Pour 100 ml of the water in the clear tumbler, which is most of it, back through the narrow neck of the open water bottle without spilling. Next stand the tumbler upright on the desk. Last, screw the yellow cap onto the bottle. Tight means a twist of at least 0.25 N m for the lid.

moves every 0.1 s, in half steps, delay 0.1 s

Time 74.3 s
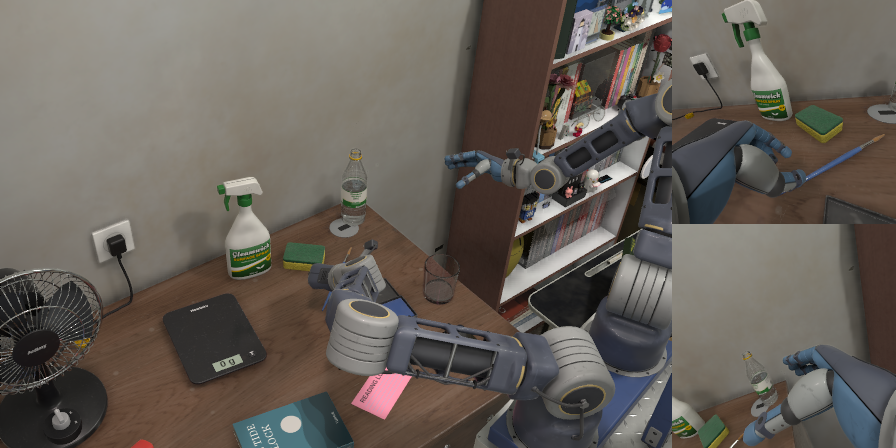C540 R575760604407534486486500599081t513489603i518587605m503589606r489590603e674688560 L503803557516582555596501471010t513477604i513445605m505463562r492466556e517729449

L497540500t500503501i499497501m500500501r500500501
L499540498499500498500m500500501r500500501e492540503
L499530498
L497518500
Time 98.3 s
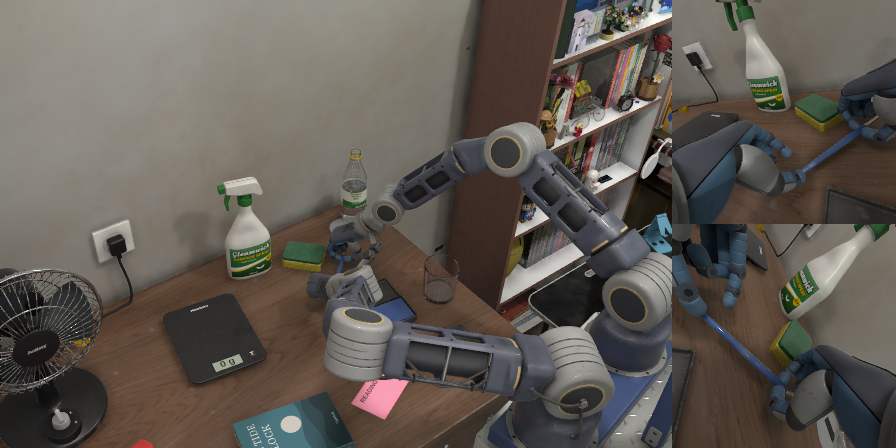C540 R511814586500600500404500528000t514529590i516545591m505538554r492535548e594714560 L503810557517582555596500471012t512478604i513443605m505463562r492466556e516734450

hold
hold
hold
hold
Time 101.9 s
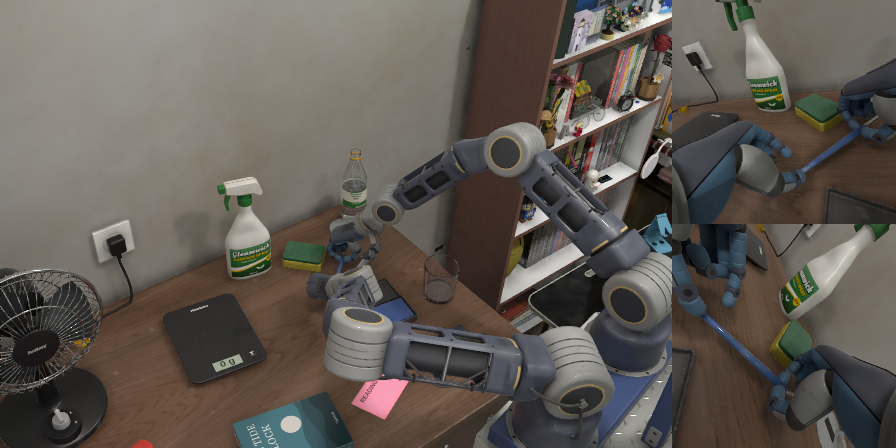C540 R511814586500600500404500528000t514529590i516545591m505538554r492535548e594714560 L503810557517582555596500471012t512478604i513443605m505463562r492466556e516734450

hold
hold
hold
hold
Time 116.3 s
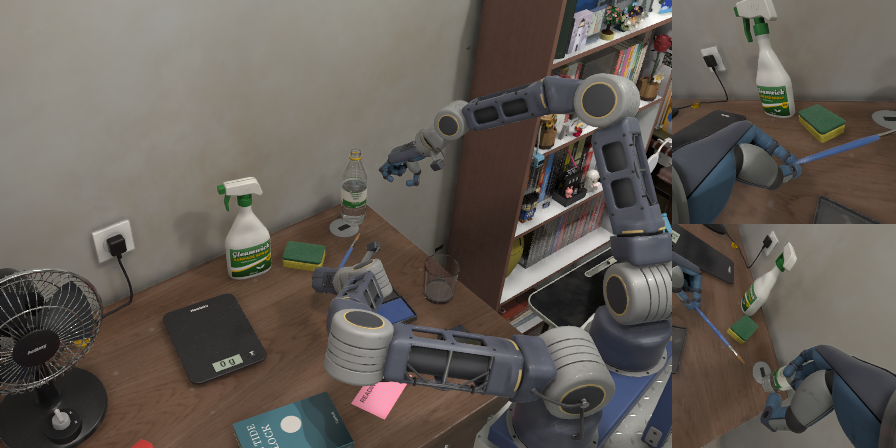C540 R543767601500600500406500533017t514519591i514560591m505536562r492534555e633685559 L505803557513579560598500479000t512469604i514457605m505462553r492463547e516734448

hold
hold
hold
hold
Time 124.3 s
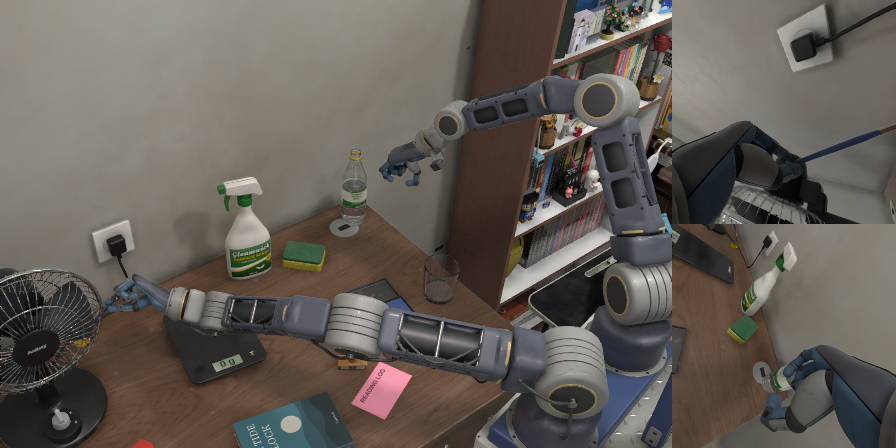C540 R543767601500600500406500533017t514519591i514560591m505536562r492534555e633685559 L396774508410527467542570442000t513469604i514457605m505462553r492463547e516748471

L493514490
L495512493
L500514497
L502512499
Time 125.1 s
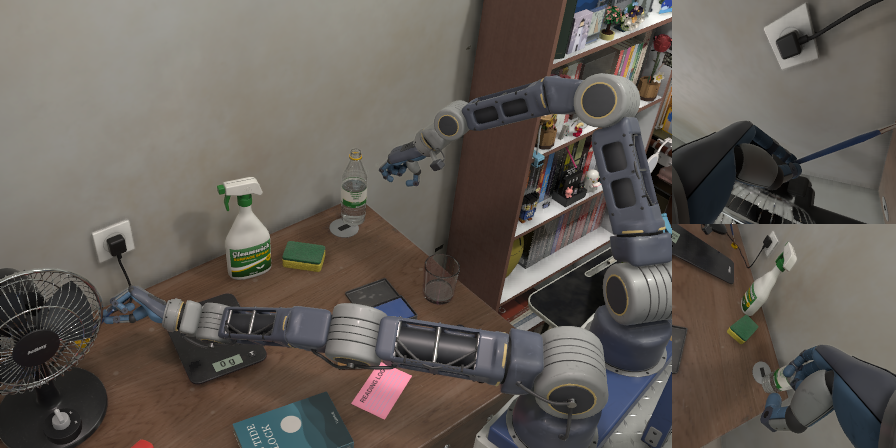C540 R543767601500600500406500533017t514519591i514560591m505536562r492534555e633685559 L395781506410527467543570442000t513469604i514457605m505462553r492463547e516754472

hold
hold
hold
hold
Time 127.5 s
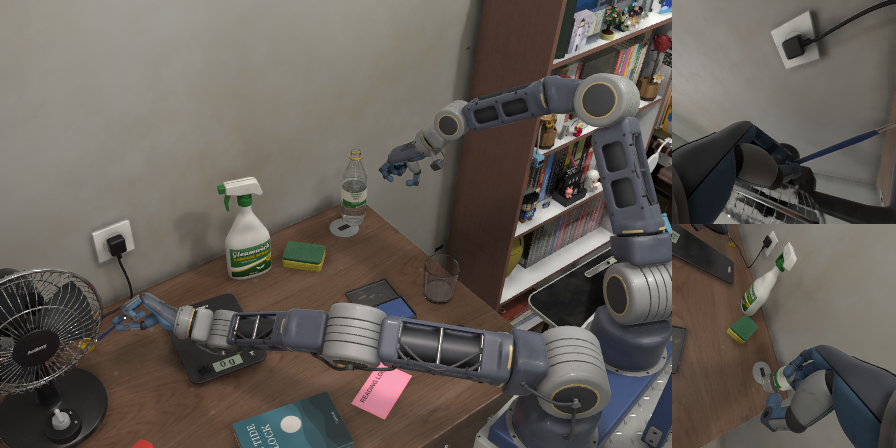C540 R543767601500600500406500533017t514519591i514560591m505536562r492534555e633685559 L402781502410527467542570442000t513469604i514457605m505462553r492463547e515743462

L524496486
L524498486
L523498484
L524498486
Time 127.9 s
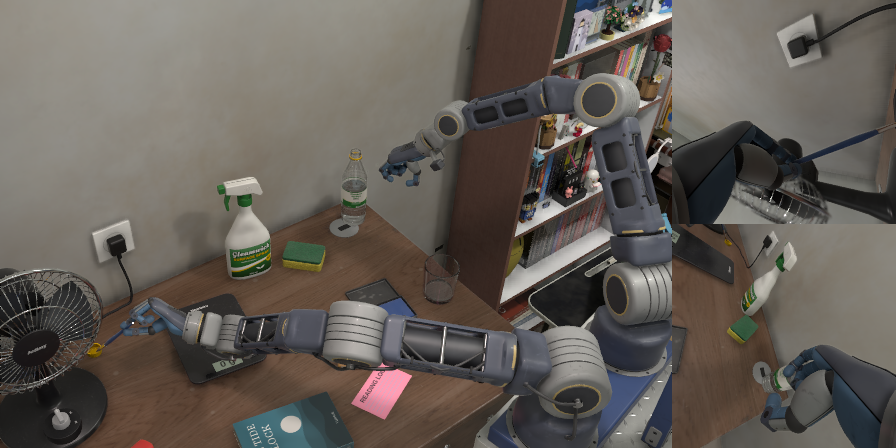C540 R543767601500600500406500533017t514519591i514560591m505536562r492534555e633685559 L407781499410527467542570442000t513469604i514457605m505462553r492463547e515738458

L521496485
L518496487
L514498492
L508498494
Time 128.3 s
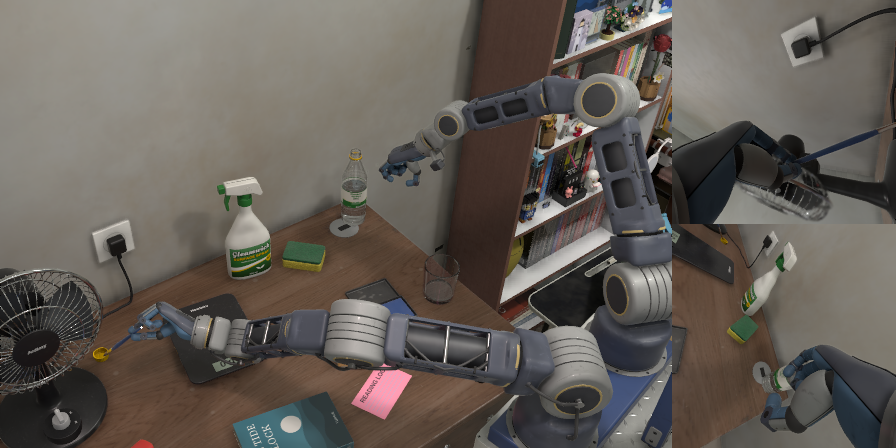C540 R543767601500600500406500533017t514519591i514560591m505536562r492534555e633685559 L411781496410527467542570442000t513469604i514457605m505462553r492463547e516734455

L505498497
hold
hold
hold
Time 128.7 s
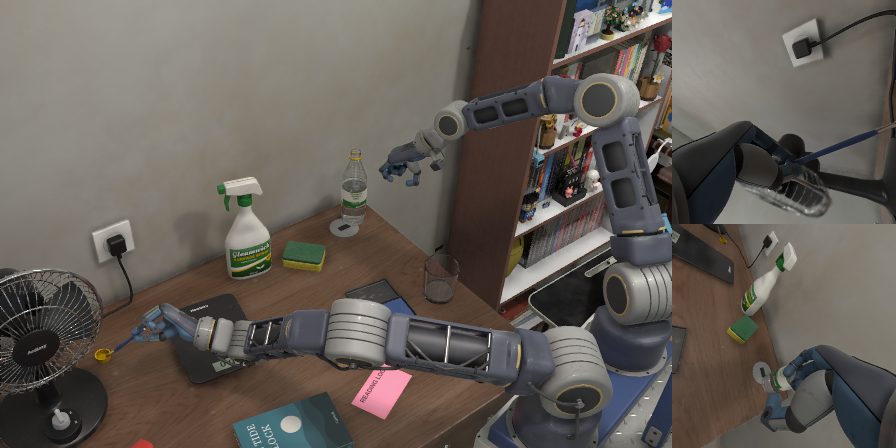C540 R543767601500600500406500533017t514519591i514560591m505536562r492534555e633685559 L411781495410527467542570442000t513469604i514457605m505462553r492463547e516734455

hold
hold
hold
hold
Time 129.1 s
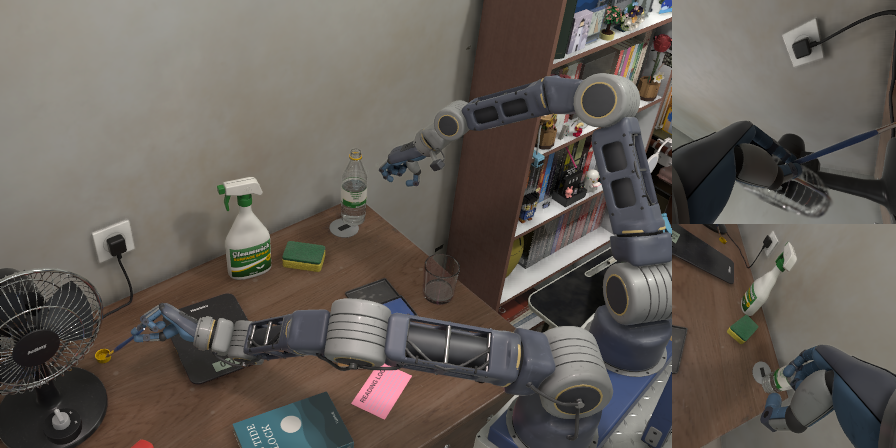C540 R543767601500600500406500533017t514519591i514560591m505536562r492534555e633685559 L411781495410527467542570442000t513469604i514457605m505462553r492463547e516734455

hold
hold
hold
hold
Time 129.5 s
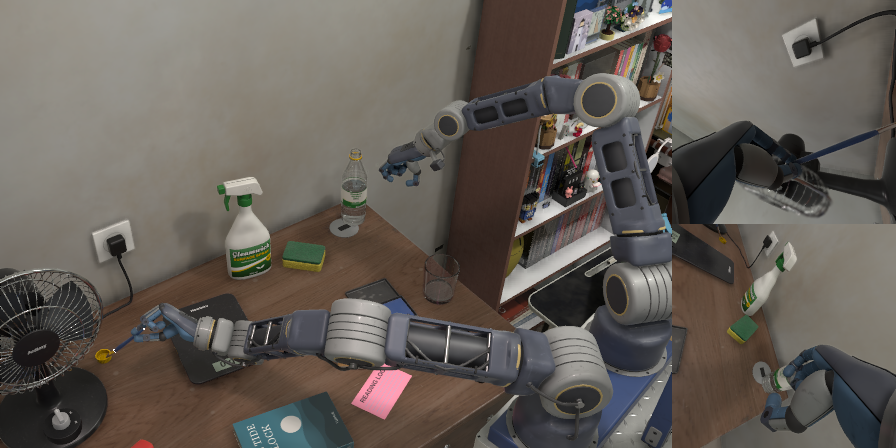C540 R543767601500600500406500533017t514519591i514560591m505536562r492534555e633685559 L411781495410527467542570442000t513469604i514457605m505462553r492463547e516734455

hold
hold
hold
hold
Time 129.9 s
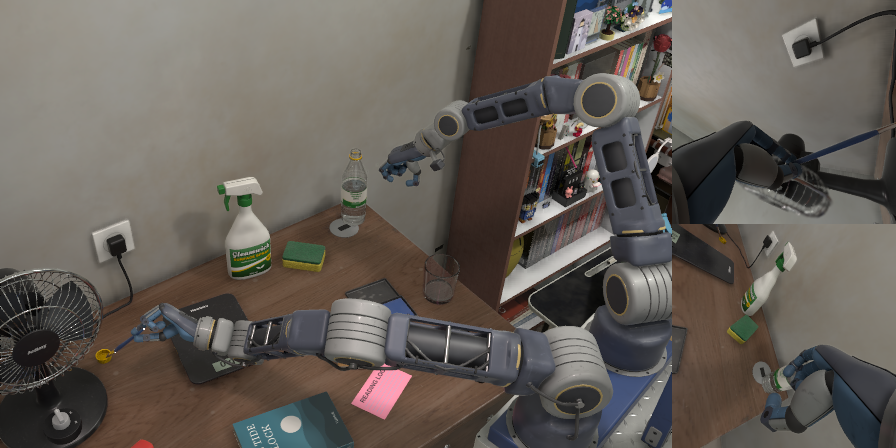C540 R543767601500600500406500533017t514519591i514560591m505536562r492534555e633685559 L411781495410527467542570442000t513469604i514457605m505462553r492463547e516734455

L503498498
L505498497
L510498493
L515498490
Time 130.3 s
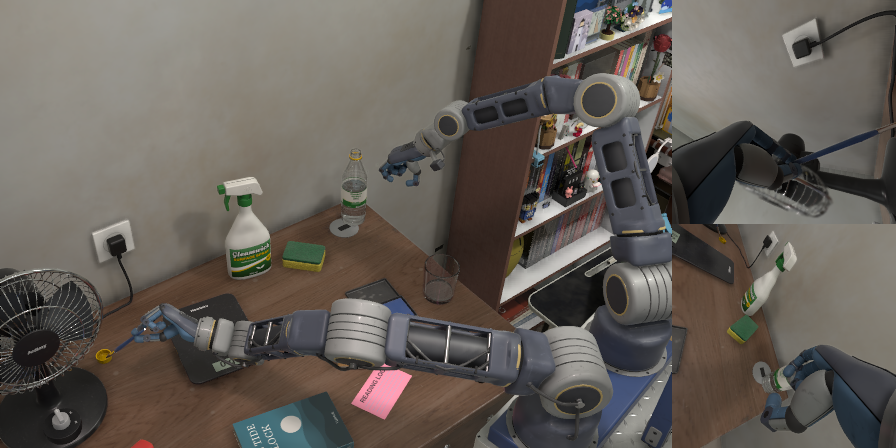C540 R543767601500600500406500533017t514519591i514560591m505536562r492534555e633685559 L412781495410527467542570442000t513469604i514457605m505462553r492463547e516734455

L520500486
L523500484
L528498481
L531496478e504484475
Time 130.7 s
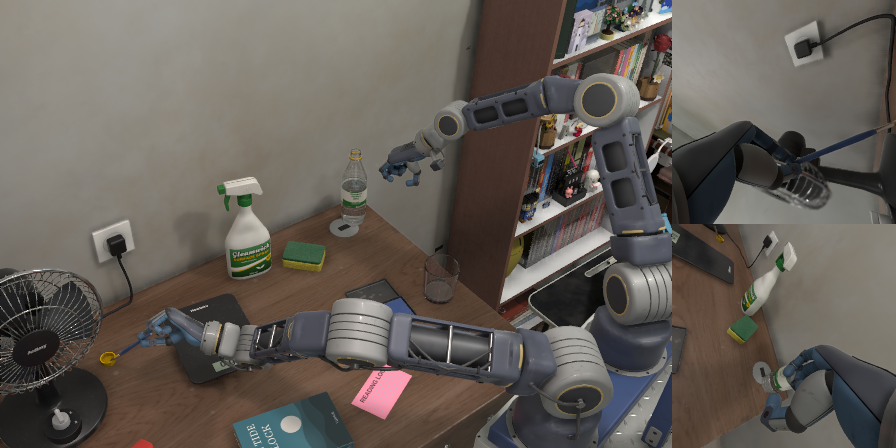C540 R543767601500600500406500533017t514519591i514560591m505536562r492534555e633685559 L415781493410527467542570442000t513469604i514457605m505462553r492463547e516731452

L533498477
L533498477
L533498477
L531498478
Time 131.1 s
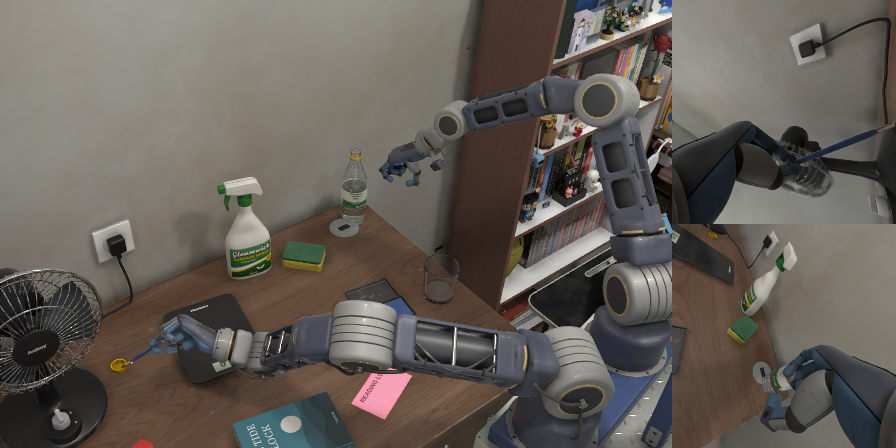C540 R543767601500600500406500533017t514519591i514560591m505536562r492534555e633685559 L422781488410527467542570442000t513469604i514457605m505462553r492463547e518727447

L531498478
L534498479
L533498477
L533498477
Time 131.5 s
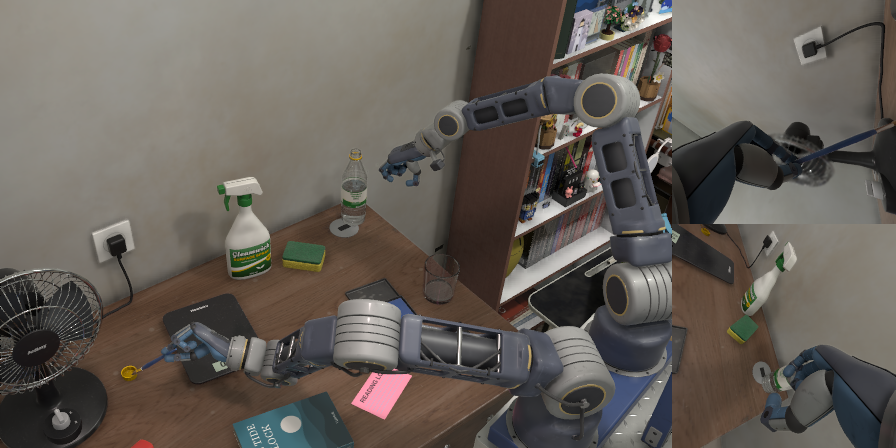C540 R543767601500600500406500533017t514519591i514560591m505536562r492534555e633685559 L429781483410527467542570442000t513469604i514457605m505462553r492463547e519723444

L533498477e507490478
L533498477
L533498477
L532498480
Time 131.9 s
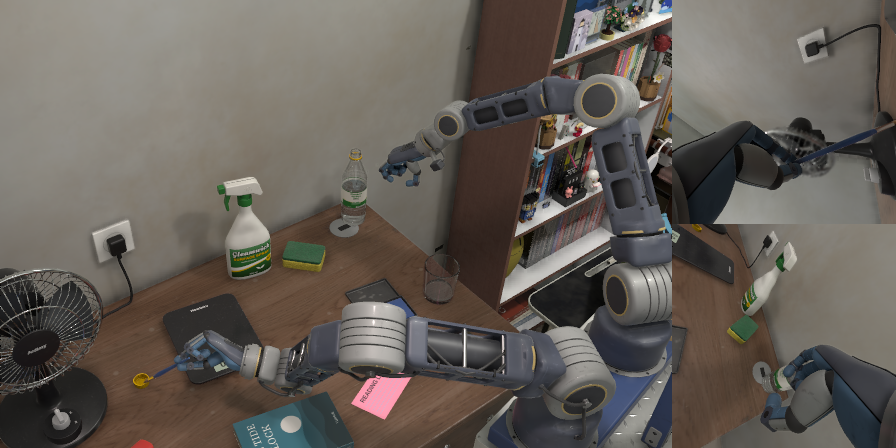C540 R543767601500600500406500533017t514519591i514560591m505536562r492534555e633685559 L437781478410527467542570442000t513469604i514457605m505462553r492463547e521719439

L531498478
L533498477
L533498477
L533498477
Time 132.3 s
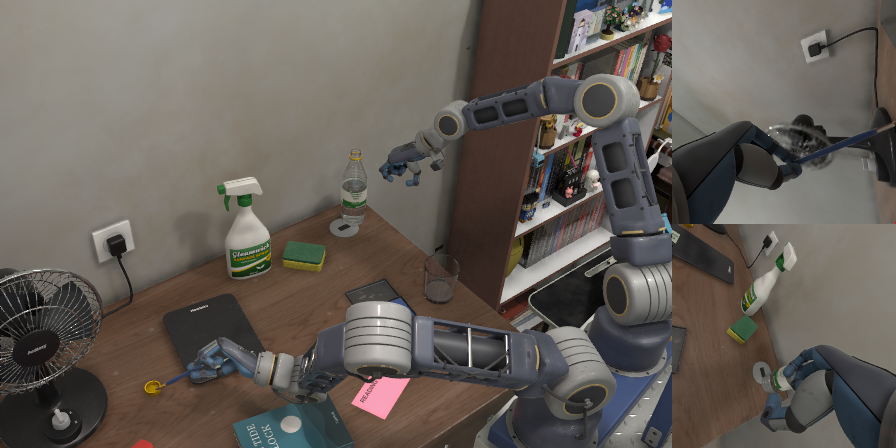C540 R543767601500600500406500533017t514519591i514560591m505536562r492534555e633685559 L443781474410527467542570442000t513469604i514457605m505462553r492463547e522717437

L533498477e506494481
L531498478
L529498479
L525500483
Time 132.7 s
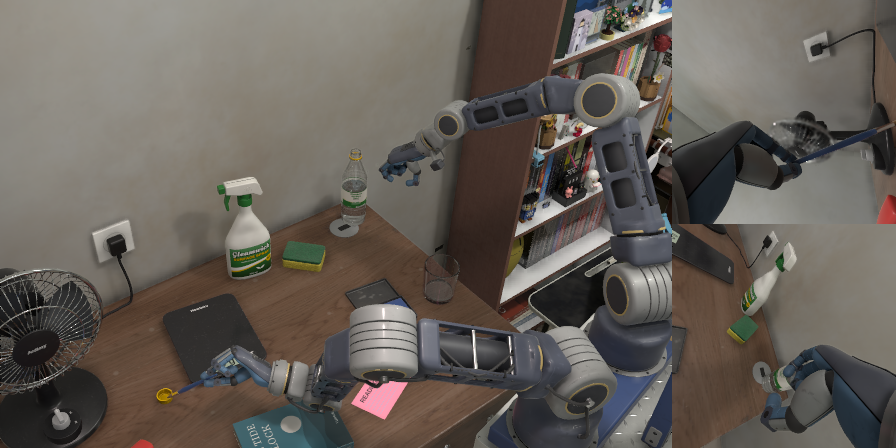C540 R543766601500600500406500533017t514519591i514560591m505536562r492534555e633685559 L449781469410527467542570442000t513469604i514457605m505462553r492463547e524714433

L518498487
L511498492
L507498495
hold
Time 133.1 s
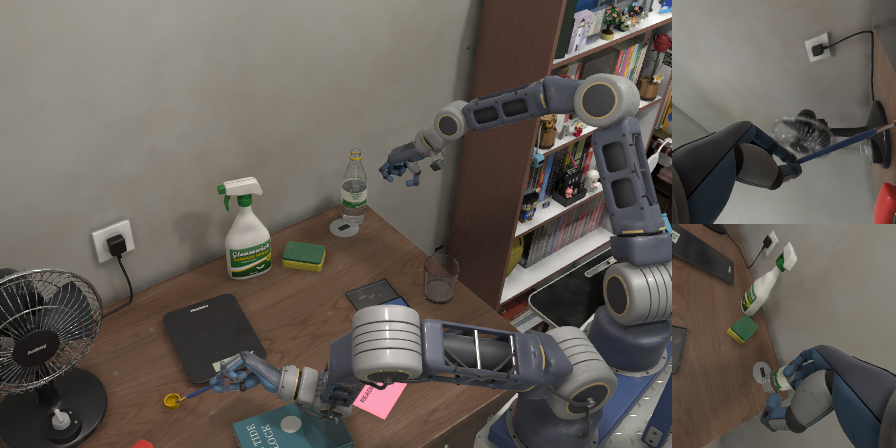C540 R543767601500600500406500533017t514519591i514560591m505536562r492534555e633685559 L453781466410527467542570442000t513469604i514457605m505462553r492463547e525713431

hold
hold
hold
hold
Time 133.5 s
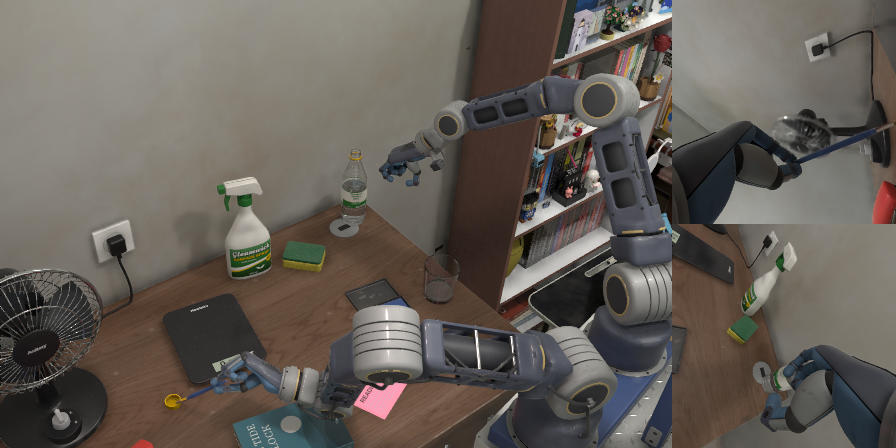C540 R543767601500600500406500533017t514519591i514560591m505536562r492534555e633685559 L453781466410527467542570442000t513469604i514457605m505462553r492463547e525713431

hold
hold
hold
hold
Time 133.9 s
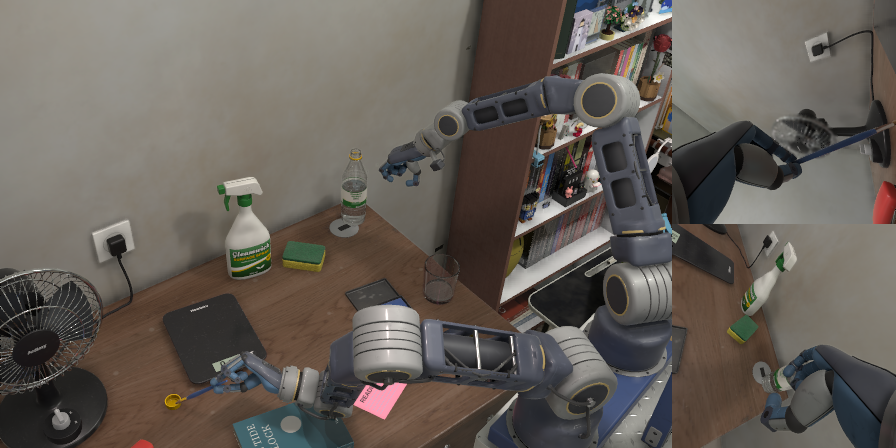C540 R543767601500600500406500533017t514519591i514560591m505536562r492534555e633685559 L453781466410527467542570442000t513469604i514457605m505462553r492463547e525713431

hold
hold
hold
hold
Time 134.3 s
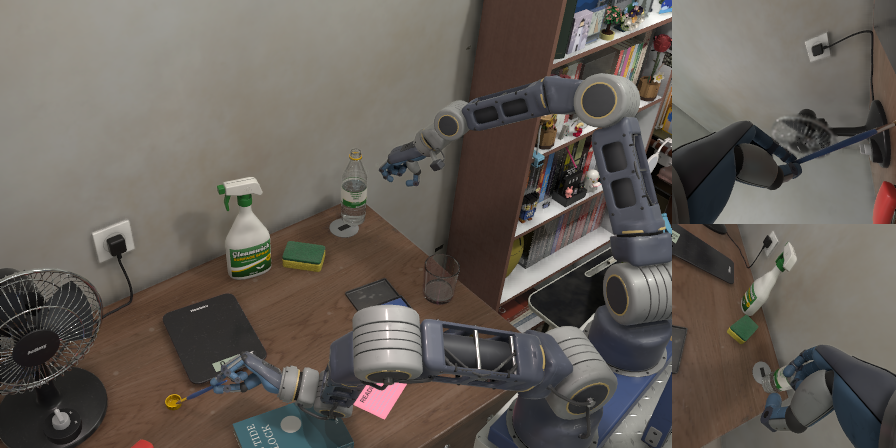C540 R543767601500600500406500533017t514519591i514560591m505536562r492534555e633685559 L453781466410527467542570442000t513469604i514457605m505462553r492463547e525713431

hold
hold
hold
hold
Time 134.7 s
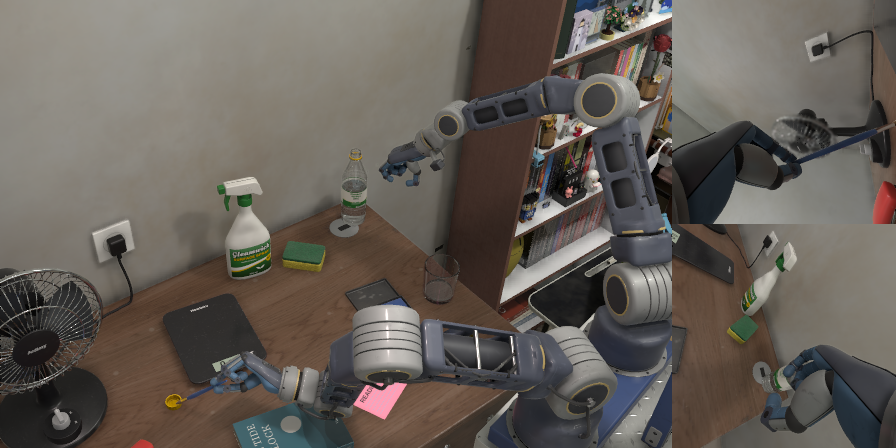C540 R543767601500600500406500533017t514519591i514560591m505536562r492534555e633685559 L453781466410527467542570442000t513469604i514457605m505462553r492463547e525713431

hold
hold
hold
hold
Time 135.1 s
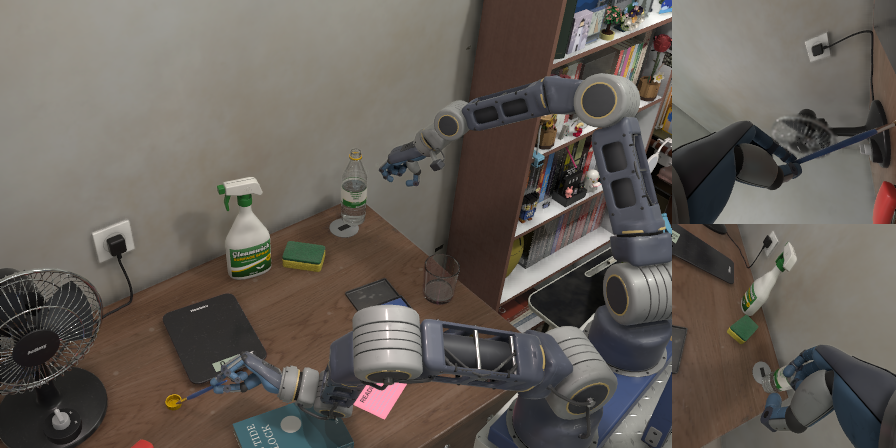C540 R543767601500600500406500533017t514519591i514560591m505536562r492534555e633685559 L453781466410527467542570442000t513469604i514457605m505462553r492463547e525713431

hold
hold
hold
hold
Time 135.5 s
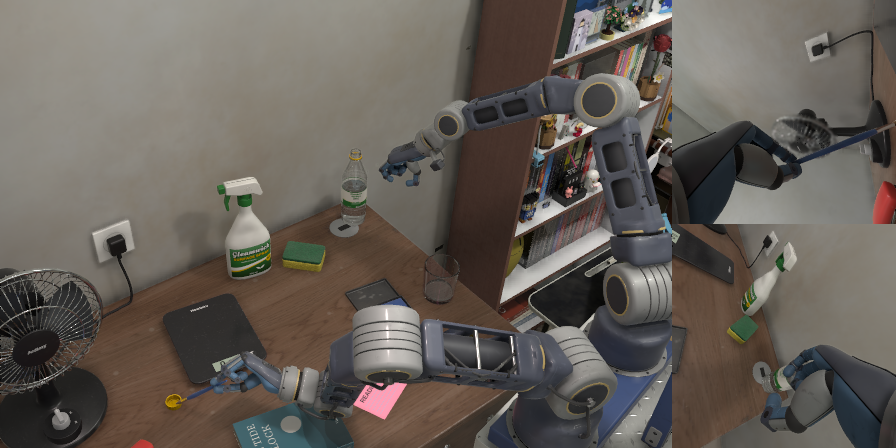C540 R543767601500600500406500533017t514519591i514560591m505536562r492534555e633685559 L453781466410527467542570442000t513469604i514457605m505462553r492463547e525713431

hold
hold
hold
hold
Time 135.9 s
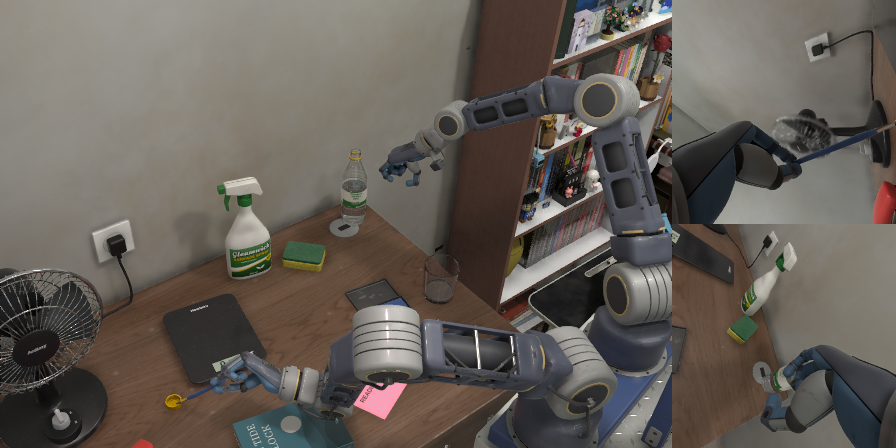C540 R543767601500600500406500533017t514519591i514560591m505536562r492534555e633685559 L453781466410527467542570442000t513469604i514457605m505462553r492463547e525713431

hold
hold
hold
hold
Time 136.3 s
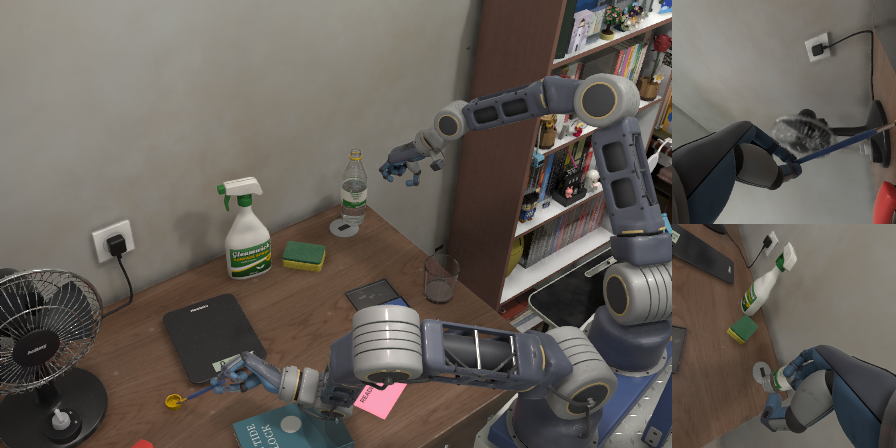C540 R543767601500600500406500533017t514519591i514560591m505536562r492534555e633685559 L453781466410527467542570442000t513469604i514457605m505462553r492463547e525713431

hold
hold
hold
hold
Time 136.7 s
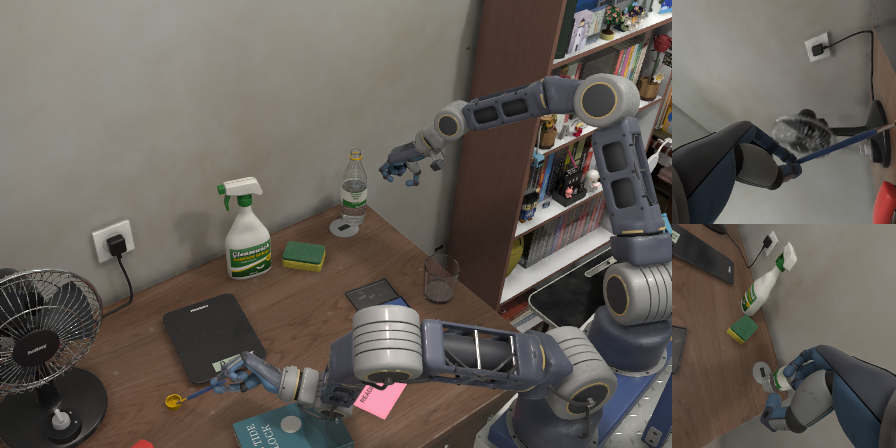C540 R543767601500600500406500533017t514519591i514560591m505536562r492534555e633685559 L453781466410527467542570442000t513469604i514457605m505462553r492463547e525713431

hold
hold
L502492499
L500486500
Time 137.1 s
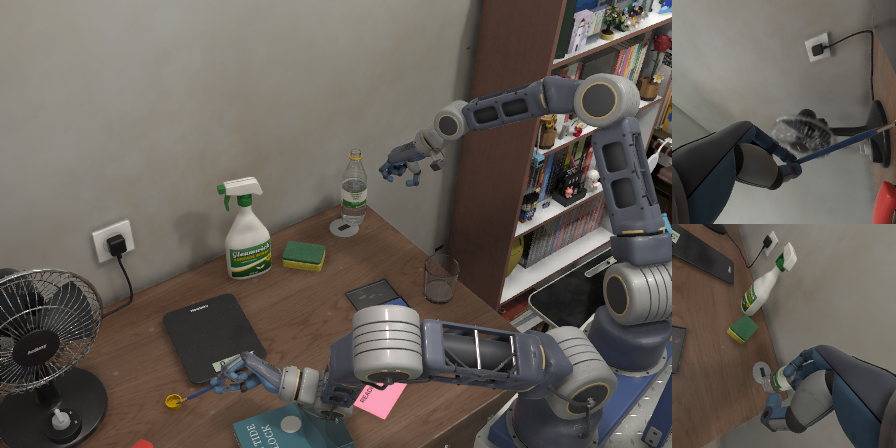C540 R543767601500600500406500533017t514519591i514560591m505536562r492534555e633685559 L453781466410527467542570442000t513469604i514457605m505462553r492463547e525713431

L500476500
L501466502
L506462508503500498500
L511464516505500494500e519470499
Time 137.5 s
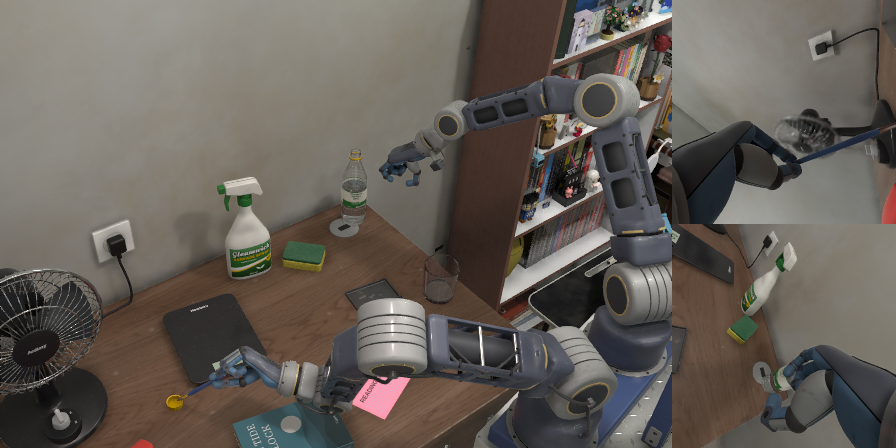C540 R543767601500600500406500533017t514519591i514560591m505536562r492534555e633685559 L453777466410527467542570442000t513469604i514457605m505462553r492463547e527709431

L522474528509500489500
L536482541515502482500
L545488554519502479500
L549492559521502478500
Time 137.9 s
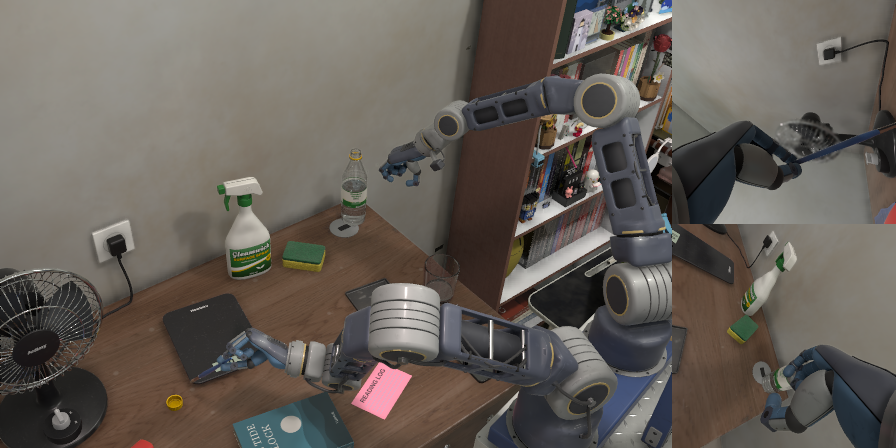C540 R543767601500600500406500533017t514519591i514560591m505536562r492534555e633685559 L459771474413540470549570448000t513469604i514457605m505462553r492463547e532700434

L550496560522502475500e513478515
L550498560522502475500e511480512
L546500558522502475500e509484513
L543504558522502475500e506490513
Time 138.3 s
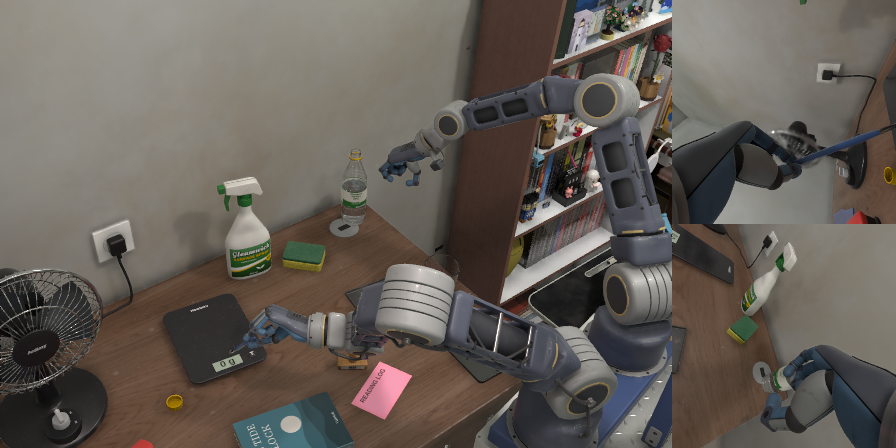C540 R543766601500600500406500533017t514519591i514560591m505536562r492534555e633685559 L470772488422559480561567458000t513469604i514457605m505462553r492463547e535695437

L538510554522502475500e501496512
L533514555522502475500e495502511
L532516553522502475500e492506510
L532516553522502475500e491510509
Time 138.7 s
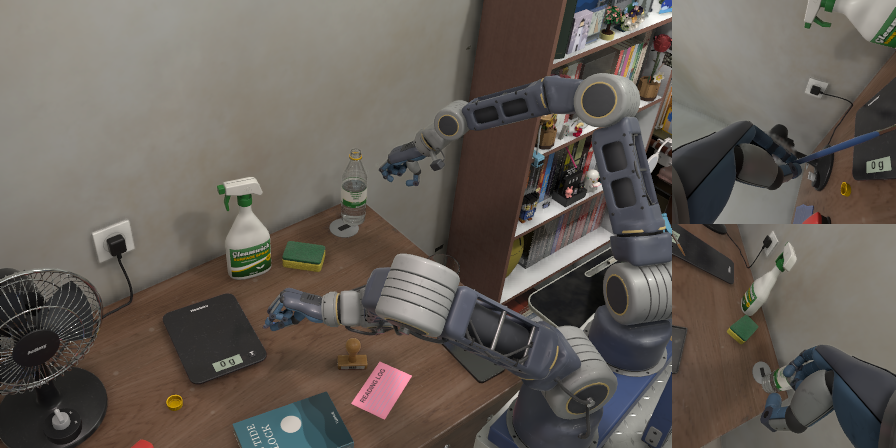C540 R543767601500600500406500533017t514519591i514560591m505536562r492534555e633685559 L478775501435575492573560468000t513469604i514457605m505462553r492463547e535695439

L531516551522502475500e490512507
L531516551522502475500e489516508
L531516551522502475500
L531518551523502477500
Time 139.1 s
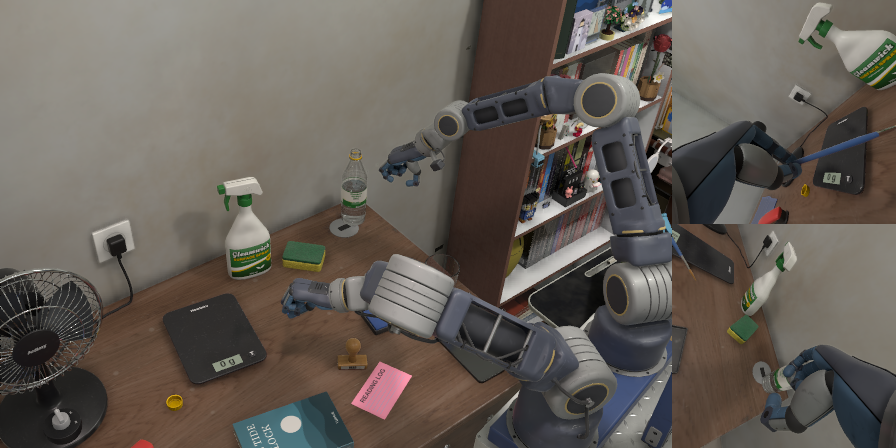C540 R543767601500600500406500533017t514519591i514560591m505536562r492534555e633685559 L484779511448585504582551475000t513469604i514457605m505462553r492463547e533697440

L529518553523502477500
L531518554522502475500e480530507
L529520553522502475500e476536504
L528524554523502474500e474538508
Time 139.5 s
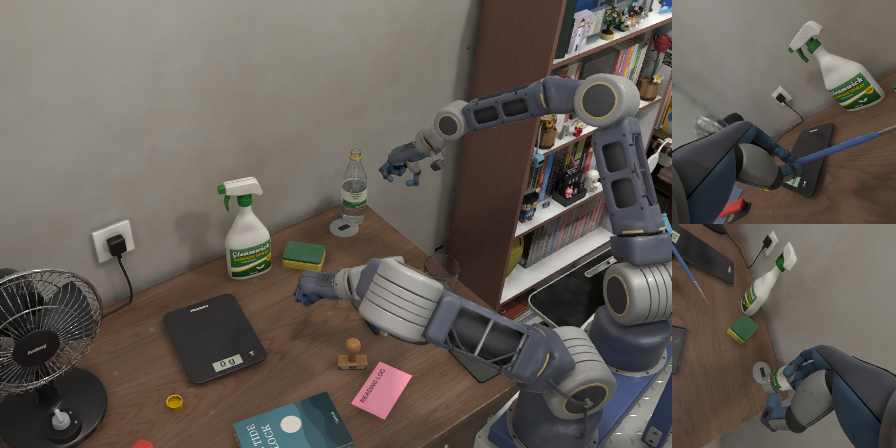C540 R543767601500600500406500533017t514519591i514560591m505536562r492534555e633685559 L492784525467592521591537482000t513469604i514457605m505462553r492463547e528704443

L524526559523502474500e473542514
L522528560522504475500e474550518
L522528560523502477500e474552518
L522528560523502477500e475554520
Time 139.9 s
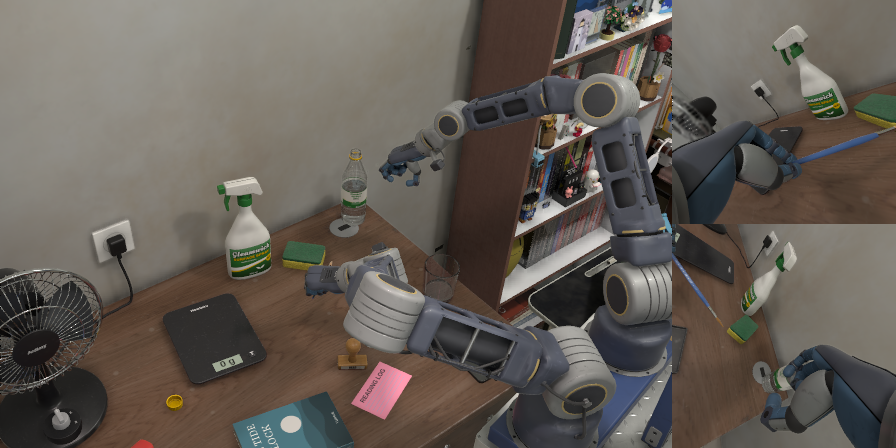C540 R543767601500600500406500533017t514519591i514560591m505536562r492534555e633685559 L497789537483592535596523485000t513469604i514457605m505462553r492463547e524711445

L522530560522502475500e475558520
L521532558522502475500e478562520
L517536552518502480500e479562519
L511542544516502484500
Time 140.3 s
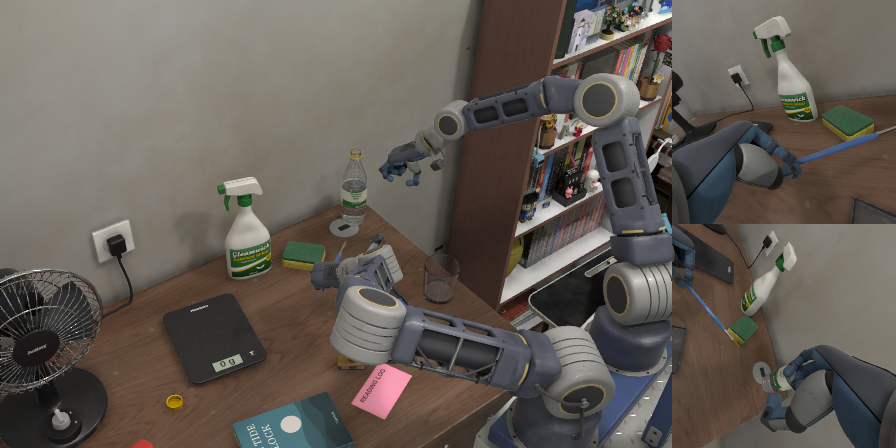C540 R543767601500600500406500533017t514519591i514560591m505536562r492534555e633685559 L503797552502586551599506487000t513469604i514457605m505462553r492463547e517727450

L505548531510502490500
L497552519504500495500
L495548511502500499500e492548513
L496542505e494542509
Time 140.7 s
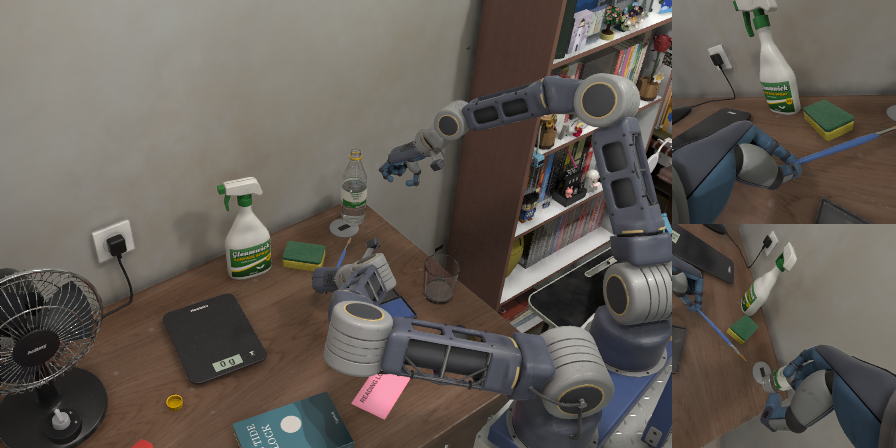C540 R543767601500600500406500533017t514519591i514560591m505536562r492534555e633685559 L503808559508583556599500486000t513469604i514457605m505462553r492463547e515738454

L498532501e496530505
L500522500e498520504
L499512498e498516501
L499506498
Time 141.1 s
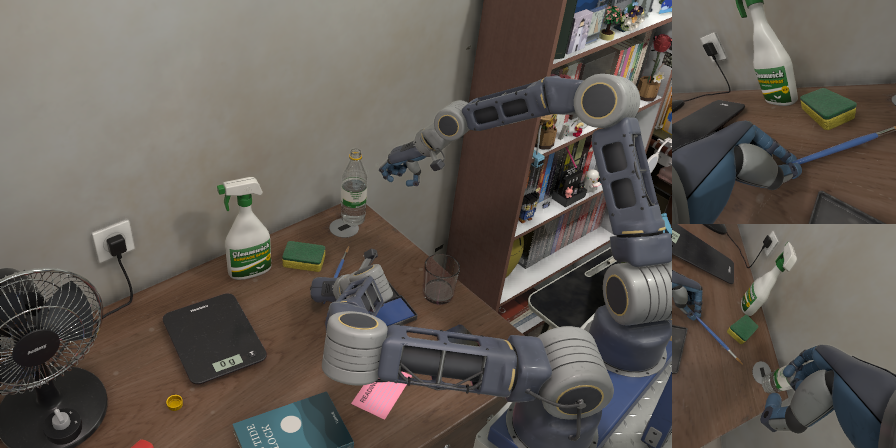C540 R543767601500600500406500533017t514519591i514560591m505536562r492534555e633685559 L503815559508582556599500486000t513469604i514457605m505462553r492463547e514742455

hold
hold
hold
hold
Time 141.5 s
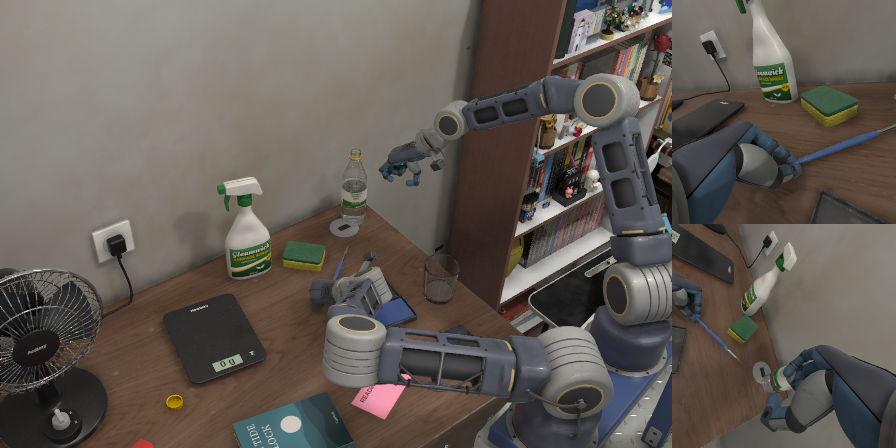C540 R543767601500600500406500533017t514519591i514560591m505536562r492534555e633685559 L502816559508582556599500486000t513469604i514457605m505462553r492463547e514744455

hold
hold
hold
hold
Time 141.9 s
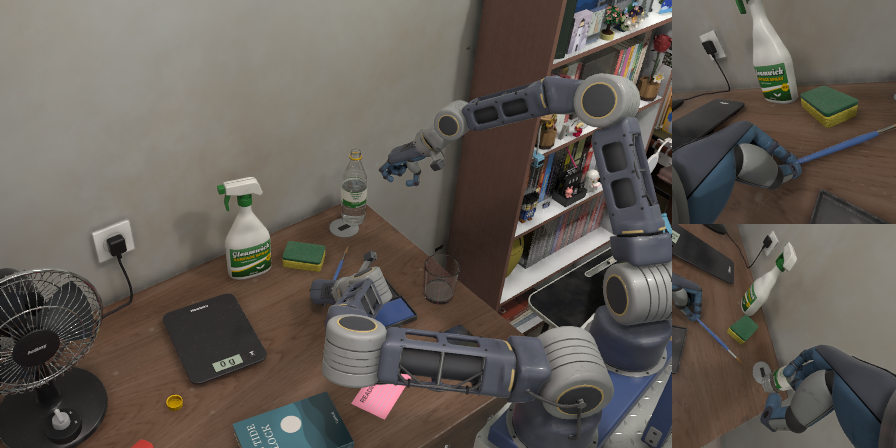C540 R543767601500600500406500533017t514519591i514560591m505536562r492534555e633685559 L502816559508582556599500486000t513469604i514457605m505462553r492463547e514744455

hold
hold
hold
hold
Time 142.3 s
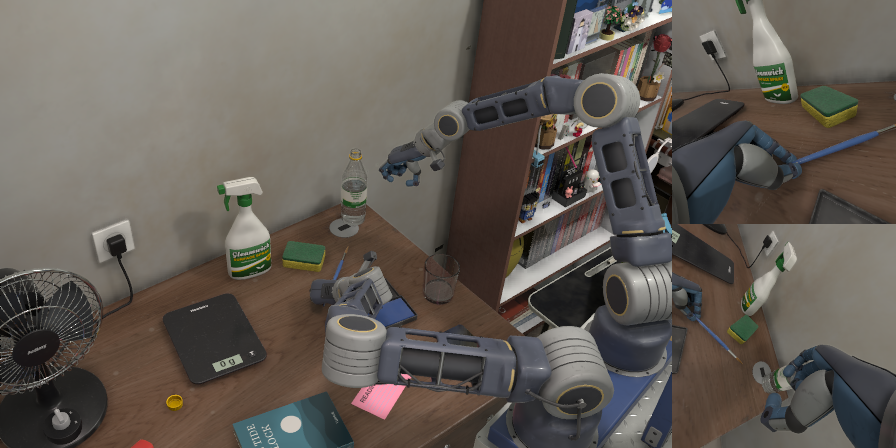C540 R543767601500600500406500533017t514519591i514560591m505536562r492534555e633685559 L502816559508582556599500486000t513469604i514457605m505462553r492463547e514744455

hold
hold
hold
hold
